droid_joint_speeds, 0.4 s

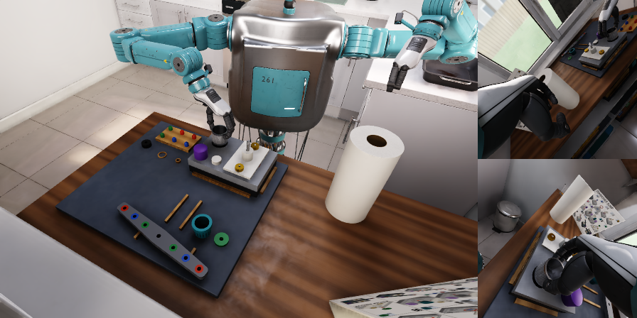R joints 89 68 -78 135 85 -58 8, 383 -173 121, 1 -1 -100, 51 86 0, 45, tips 15 17 124, 24 76 125, 6 77 126. L joints 125 89 -75 135 109 -85 22, 330 298 280, 0 0 -100, -87 50 0, 12, tips 17 -27 106, 18 -66 108, 7 -43 74. Torso joints 307. Base. Camera 1066 -28 650, -72 -9 -68, -14 99 2

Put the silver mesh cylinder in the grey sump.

[-0.06, 0.01, -0.03, 0.02, -0.11, 0.06, 0.01, 0.69, 0.000, 0.000, 0.000, 0.000, 0.000, 0.000, 0.000, 0.000, 0.000, 0.00, 0.00, 0.00, 0.00, 0.00, 0.00, 0.00, 0.87, 0.000, 0.000, 0.000, 0.000, 0.000, 0.000, 0.000, 0.000, 0.000, 0.000, 0.000, 0.000, 0.000]
